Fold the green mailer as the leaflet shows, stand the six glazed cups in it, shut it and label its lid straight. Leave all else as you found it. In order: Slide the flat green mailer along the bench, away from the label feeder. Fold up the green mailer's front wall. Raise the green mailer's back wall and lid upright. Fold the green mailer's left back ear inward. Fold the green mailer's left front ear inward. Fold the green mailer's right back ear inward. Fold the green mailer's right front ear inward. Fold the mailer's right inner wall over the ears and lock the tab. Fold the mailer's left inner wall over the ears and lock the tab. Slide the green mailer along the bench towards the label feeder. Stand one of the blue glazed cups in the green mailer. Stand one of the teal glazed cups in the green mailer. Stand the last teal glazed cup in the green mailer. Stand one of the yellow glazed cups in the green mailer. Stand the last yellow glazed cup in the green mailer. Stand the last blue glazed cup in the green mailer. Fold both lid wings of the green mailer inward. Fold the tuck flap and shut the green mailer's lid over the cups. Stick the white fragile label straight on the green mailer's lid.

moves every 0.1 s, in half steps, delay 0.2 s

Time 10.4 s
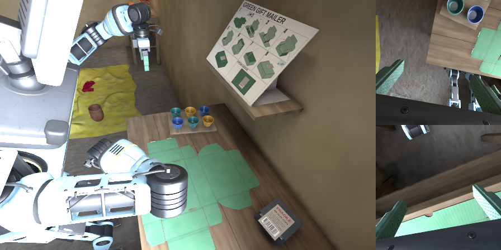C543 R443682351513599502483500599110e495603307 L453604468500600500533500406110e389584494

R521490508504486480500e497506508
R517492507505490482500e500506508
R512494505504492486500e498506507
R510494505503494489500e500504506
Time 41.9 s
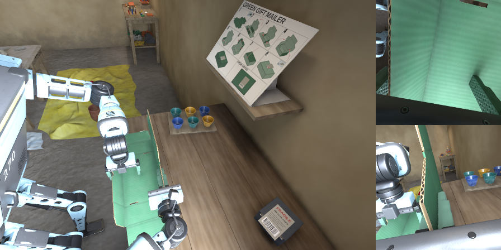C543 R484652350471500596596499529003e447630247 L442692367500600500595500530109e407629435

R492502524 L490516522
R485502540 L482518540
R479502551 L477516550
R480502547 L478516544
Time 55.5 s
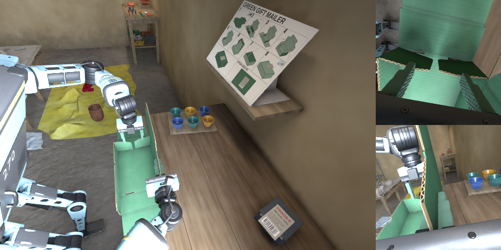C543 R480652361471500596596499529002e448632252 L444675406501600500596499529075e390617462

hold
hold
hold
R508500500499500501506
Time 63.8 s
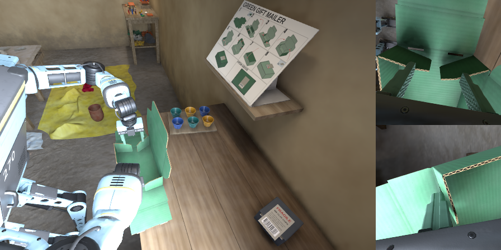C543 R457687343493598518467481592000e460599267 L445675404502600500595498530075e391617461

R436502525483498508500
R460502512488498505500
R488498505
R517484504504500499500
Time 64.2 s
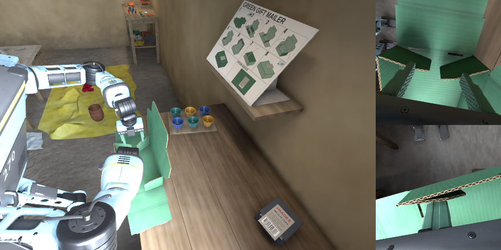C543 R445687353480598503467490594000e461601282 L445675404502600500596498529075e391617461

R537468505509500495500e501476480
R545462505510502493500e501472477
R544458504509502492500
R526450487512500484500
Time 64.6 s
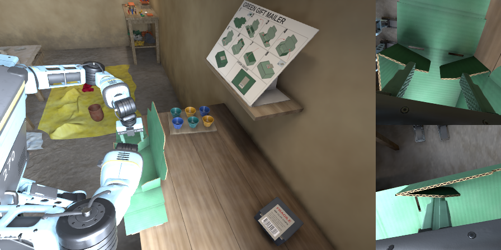C543 R445685354480598503466490594000e461599282 L445676404502600500596498529075e391617461

R509444465513500475500
R506460444517504480500
R515478427522506491500
R520492415526506499500e462508362
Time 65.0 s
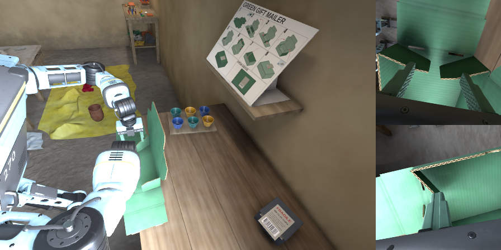C543 R452673351493599513465485593000e461591272 L445676404502600500596498529075e391617461

R522498411525506501500e448514361
R525504411525506504500e437520366
R525512414524506506500
R523526418522506507500
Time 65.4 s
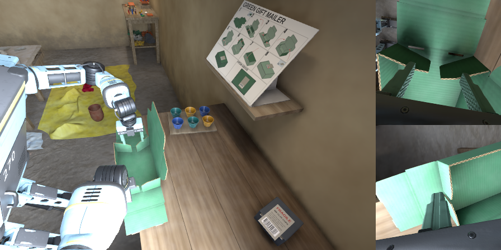C543 R455670333498595530469470590000e453591245 L445676404502600500596498529075e391617461

R521538422519506507500
R523552423518506508500
R522558426518506508500
R521562428517506507500
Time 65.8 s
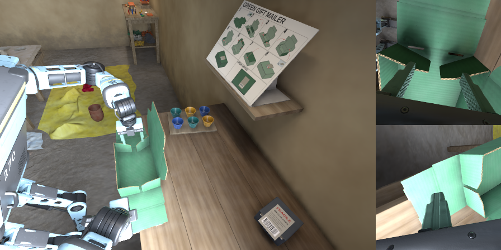C543 R460675315496588546474454585000e438598223 L445676404502600500596498529075e391617461

R519558434514506506500
R512536460510504505500
R505512488
hold
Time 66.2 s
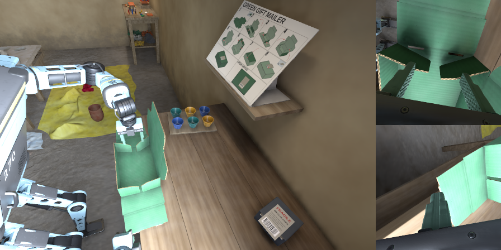C543 R464687299493582557481443580000e428604214 L445676404502600500596498529075e391617461

hold
R492528518500502500500e519502515
R484554533500506500500 L494524503
R482556546
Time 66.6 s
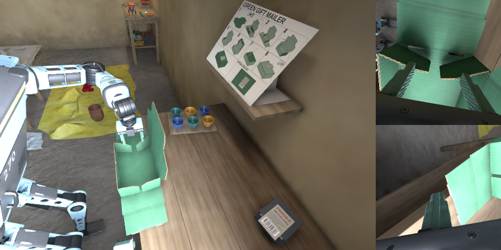C543 R464689297493580559482441579000e427604214 L445676404502600500596498529075e391617461

R482536549e527522527
R490492533e508508509
R496452517
R499428517 L493524504
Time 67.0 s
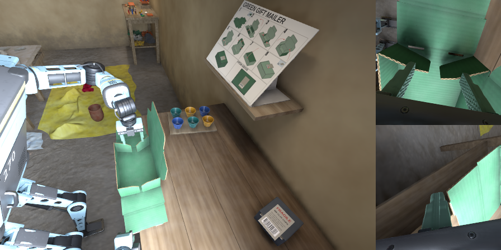C543 R461698304495581559484441579000e434608220 L445676404502600500596498529075e391617461

R497422527
R499422535499498499500
R502422544497498497500
R508430554496498490500
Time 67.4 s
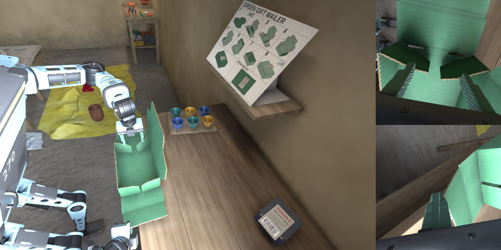C543 R460686309495581559484441579000e432604217 L445676404502600500596498529075e391617461

R512440562492496483500e538472536
R515448567487496479500e550466549
R516454569484496476500 L494524505
R518466568479496473500
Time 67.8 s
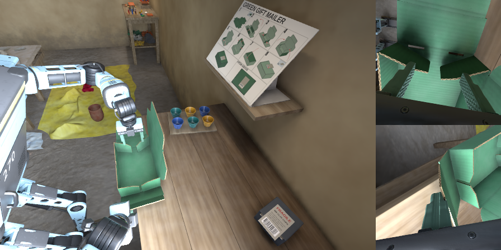C543 R461671320500583556478445581000e437599221 L445676404502600500595498530075e391617461

R519472569476496470500
R515486567475496472500
R512498562476498473512 L494524505500500506491
R511508557476502473500 L494528505
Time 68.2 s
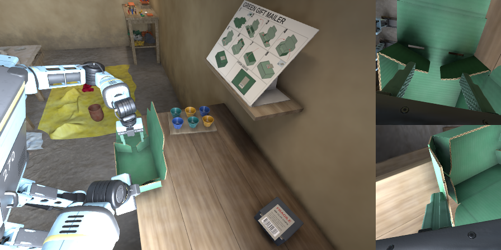C543 R464663334515589543467464587000e449592237 L445676404502600500595498530075e391617461

R510512553476506473535e535486611 L494530503
R508520541480510475500e524492605 L494530503
R508526533484510476536e516506587
R510536523491508481500e511520560 L493530501
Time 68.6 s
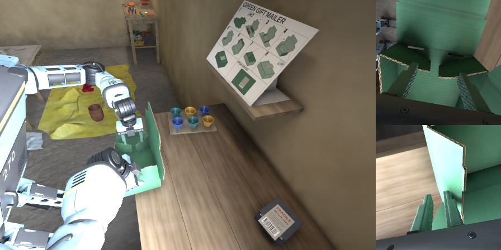C543 R466664346533591526462487592026e458589260 L445676404502600500595498530066e391618461

R506548516498506486500e506534543
R507546510500504492500 L493530501500500506500
R505546506500502497492
R501546504
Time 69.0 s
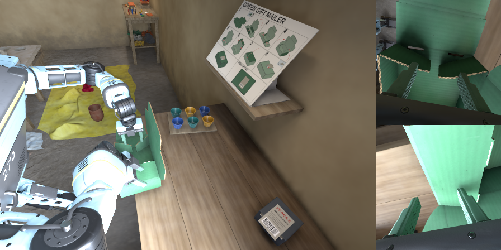C543 R467669351546587517467499594062e461592275 L445676404502600500595498530066e391618461

R501546504499500501488
R500548503
R500548500499500501471
R502544493
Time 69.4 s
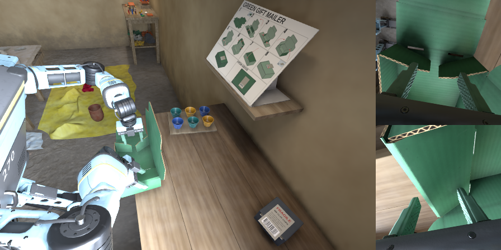C543 R467677353549585518468499595061e461598278 L445676404502600501595498530067e391617461

R506538486497500503476
R503530489
R502524493499500501487
R503514492
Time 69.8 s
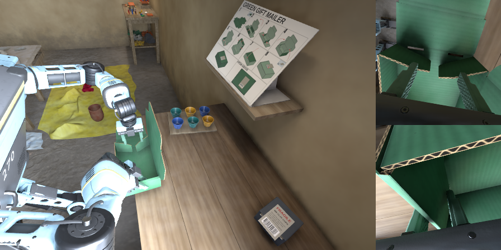C543 R468685352550585517468500595028e461602278 L445676404502600501595498530067e391617461

R501510499500500503495
R501510499500500503495
hold
hold
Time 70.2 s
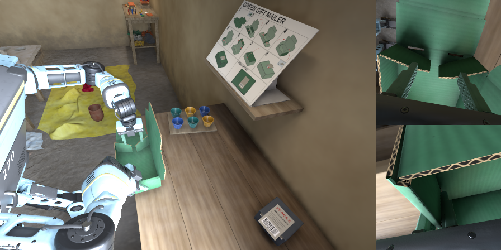C543 R468687350549585517467500594009e461603276 L445676404502600501595498530067e391617461

R501510499499502501510
R501512499499502501505
R501514499
R501518499
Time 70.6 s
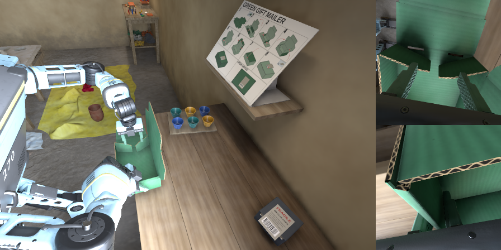C543 R468687350549585517467500594017e461603277 L445676404502600501595498530067e391617461

R501522499
hold
R503518497
R503516497500500500500
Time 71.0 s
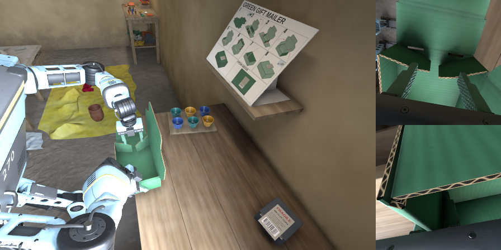C543 R468689350549586517468500595014e461605277 L445676404502600501595498530067e391617461

hold
hold
R506514497499500496497
hold
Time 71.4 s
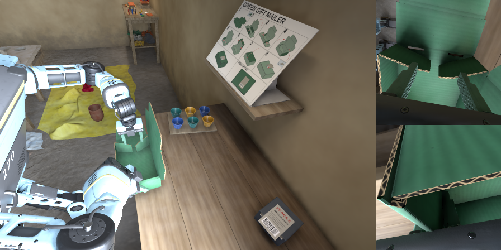C543 R468690350547586517467499594013e461605277 L445676404502600501595498530067e391617461

R506514497500500497497
R504516499
R504520499
R504524499500500497497
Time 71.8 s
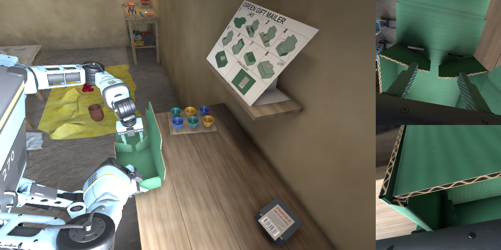C543 R468690350547587516468500595010e461605277 L445676404502600501595498530067e391617461

hold
R506526500
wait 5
R504524502
hold
hold
R501510499500500500504
R500500497499498501495
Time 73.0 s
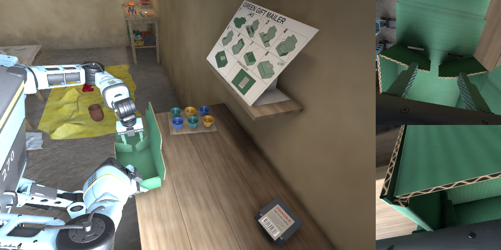C543 R468690350547586516468500595009e461605277 L445676404502600501595498530067e391617461

R500496497500498500494
R501496499501500499495
hold
hold
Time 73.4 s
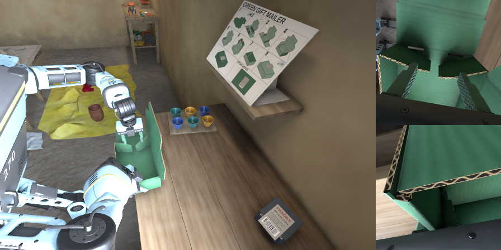C543 R468690350546587516467500594009e461604276 L445676404502600501596498530067e391617461

R503496497501500499500
R503494497
hold
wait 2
R504500499503500500507
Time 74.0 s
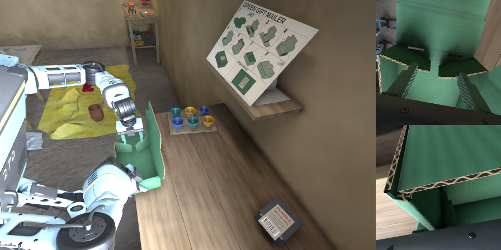C543 R467689350546587515467501594008e461604277 L444676405502600501596498529067e391617461

R504506499
R504510499
R504514499
R503520497
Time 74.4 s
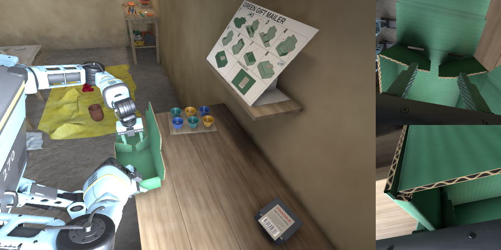C543 R467690350546587516467500594009e461605276 L445676404502600501596498529067e391617461

R503526497
R503530497
R503532497500500500507
hold
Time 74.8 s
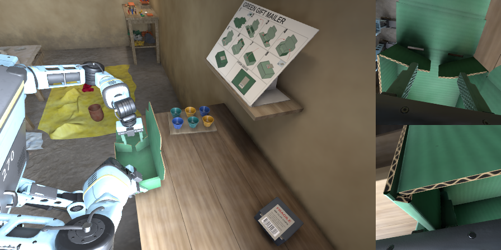C543 R467690350546587516467500594009e461605276 L445676404502600501596498529067e391617461

hold
R504530499
hold
R504530499
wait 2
L494520500
L494508503
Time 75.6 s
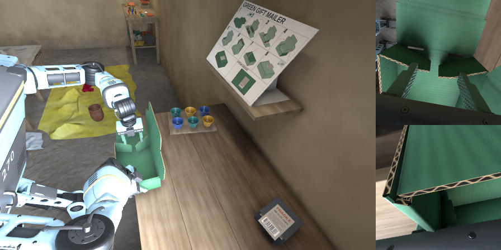C543 R467690350546588516467500594009e461605276 L445676404502600501596498529067e391617461

L496494501
L496484501
L500484500
L503494500
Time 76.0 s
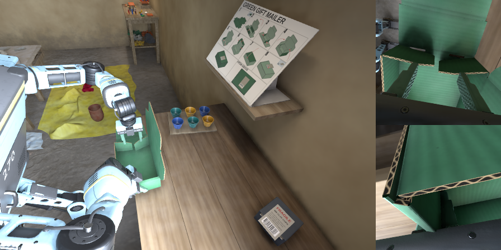C543 R467690350545588516467500594009e461605276 L444675405501600501596499530066e391617461

hold
hold
hold
hold
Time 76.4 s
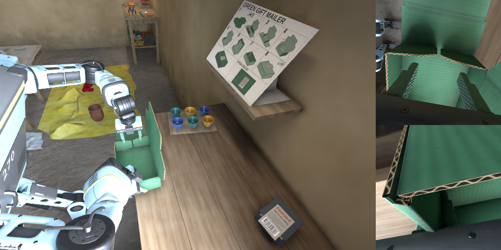C543 R467690350545588516467500594009e461605276 L443673404500600500595500530066e391616461

L504504502
hold
L504504502
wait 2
L492498521500494500506
L481496539500490500504
L484504530
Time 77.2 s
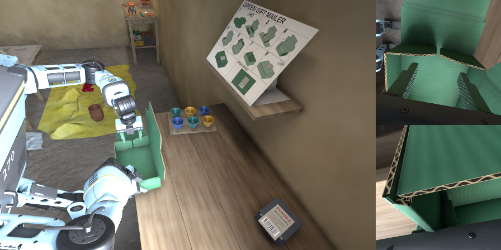C543 R467690350545588516467500594009e461605276 L444673405500600500595500530066e391616461

L497516511
L503524500
L504524499499500501495
L503520497
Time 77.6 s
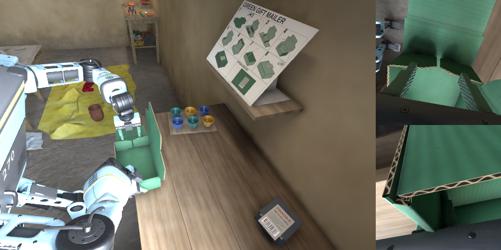C543 R467690350545588516467500594009e461605276 L440674410500600500594500534070e387616465

L503516497
L503518495
L503522495
hold
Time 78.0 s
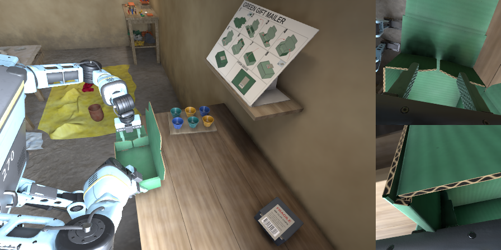C543 R467690350545588516467500594009e461605276 L441676409501600500594499534065e387617464

L500522500500500503497
hold
hold
hold
hold
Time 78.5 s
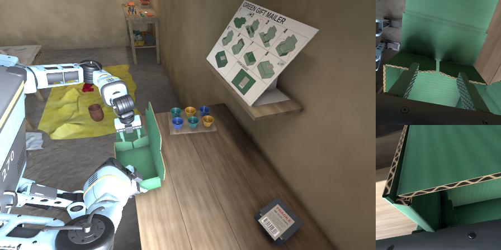C543 R467690350545588516467500594009e461605276 L441676408501600499594499534064e387618464

R502514496500500500510
R499502496499500501495
R499498496499500501495
R500500497499500499485
hold
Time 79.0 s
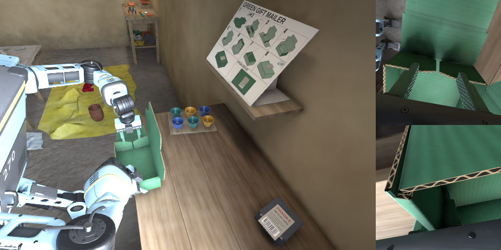C543 R467690349544589515467500594009e461605276 L441676408501600499594500534063e387618464

hold
R504498499
hold
R504498499
R504500499501500499500
